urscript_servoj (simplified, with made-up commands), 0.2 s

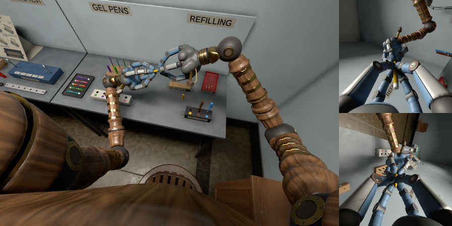R joints 33 47 -65 120 80 -70 14, 560 149 320, -2 87 -48, 58 40 71, 6, tips 0 -13 178, 12 0 179, 0 13 179, -13 0 179. L joints 30 8 -6 100 122 -100 -9, 559 203 292, 5 -90 43, -81 -29 -51, 6, tips 0 12 179, 13 0 179, 0 -13 178, -13 0 179. Torso joints 365. Camera 100 15 772, 47 10 -88, 22 -98 0
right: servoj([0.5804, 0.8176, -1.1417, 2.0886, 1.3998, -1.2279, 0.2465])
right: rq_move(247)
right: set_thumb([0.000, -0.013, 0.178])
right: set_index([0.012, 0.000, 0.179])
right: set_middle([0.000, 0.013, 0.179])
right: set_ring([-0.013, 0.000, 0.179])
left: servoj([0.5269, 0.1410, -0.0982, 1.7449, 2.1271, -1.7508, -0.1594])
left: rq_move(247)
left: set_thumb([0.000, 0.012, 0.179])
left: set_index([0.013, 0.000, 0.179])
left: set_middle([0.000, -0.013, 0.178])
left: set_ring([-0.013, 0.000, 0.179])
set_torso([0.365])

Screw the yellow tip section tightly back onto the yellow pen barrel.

right: servoj([0.5515, 0.7705, -1.0868, 2.0861, 1.3860, -1.2775, 0.6198])
right: rq_move(255)
right: set_thumb([0.000, -0.009, 0.176])
right: set_index([0.006, 0.000, 0.176])
right: set_middle([0.001, 0.007, 0.176])
right: set_ring([-0.006, 0.001, 0.175])
left: servoj([0.5072, 0.1277, -0.0765, 1.7497, 2.1314, -1.7333, -0.5574])
left: rq_move(255)
left: set_thumb([-0.001, 0.004, 0.174])
left: set_index([0.002, -0.001, 0.173])
left: set_middle([0.000, -0.002, 0.172])
left: set_ring([0.000, 0.000, 0.172])
